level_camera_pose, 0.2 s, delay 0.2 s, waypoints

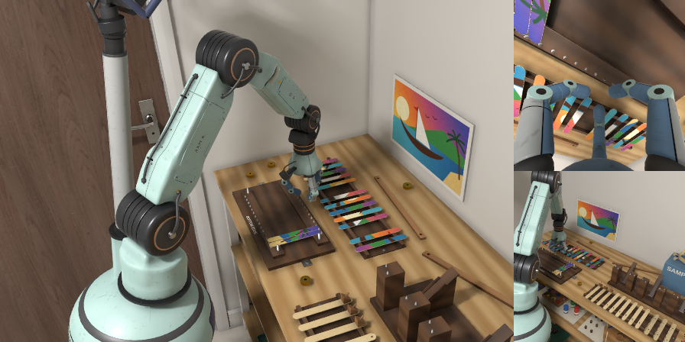R 59 857 1198, 0 100 -1, -30 1 95, 30, tips 0 -23 133, 20 11 133, -20 11 133. Base. Camera 1691, -5 54 84, 100 10 0
R515714549500600499470501595030t500500500i500500500m500500500 B500500500

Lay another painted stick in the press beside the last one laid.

R525714572500600500470500595030 B499500500
